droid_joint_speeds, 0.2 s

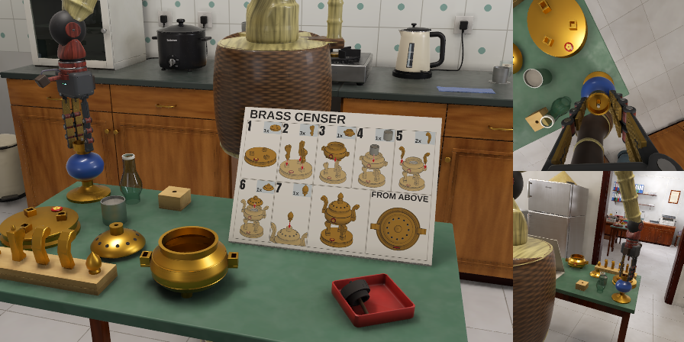R joints 50 38 28 83 0 30 168, 427 -470 149, 0 0 -100, -62 -79 0, 46. Torso joints 387. Camera 1680 58 551, -93 -6 -35, -7 100 0

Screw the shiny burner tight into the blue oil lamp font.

[0.00, 0.00, 0.00, 0.00, 0.00, 0.00, 0.00, 0.56, 0.000]
